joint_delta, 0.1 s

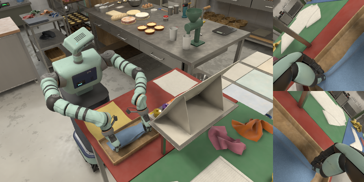R joints 110 38 -96 57 -109 69 -152, 708 -108 881, -18 1 -98, 98 0 -18, 0, tips 13 39 103, 20 45 106, 3 43 105. L joints 96 33 -63 55 90 -89 69, 709 101 881, -18 0 -98, -98 0 18, 0, tips 13 -37 103, 17 -48 104, 4 -44 105. Torso joints 153. Base. Camera 1370 -368 1828, -66 43 -62, 59 80 -7

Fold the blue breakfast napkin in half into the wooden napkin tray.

R486470505437510491468500t501511495i496487494m501495497 L502471502438484529459500t501488495i500507497m500505498 B500500500
